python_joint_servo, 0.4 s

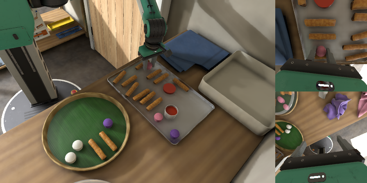R joints 108 31 -90 98 -74 97 -113, 568 -107 1052, 0 0 -100, 0 -100 0, 110. L joints 99 111 -110 120 82 -81 18, 312 585 812, 0 -1 -100, 14 -99 1, 34. Torso joints 548. Base. Camera 889 240 1475, -54 28 -79, 38 92 6
right.servo_j([1.878, 0.544, -1.577, 1.705, -1.290, 1.685, -1.964])
right.gripper.move(0.110)
left.servo_j([1.720, 1.937, -1.920, 2.092, 1.427, -1.416, 0.316])
left.gripper.move(0.034)
torso.move(0.548)
base.move(0.000, 0.000, 0.000)

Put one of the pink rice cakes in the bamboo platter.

right.servo_j([1.875, 0.544, -1.579, 1.706, -1.292, 1.683, -1.965])
left.servo_j([1.762, 1.843, -1.904, 2.208, 1.449, -1.481, 0.519])
torso.move(0.549)
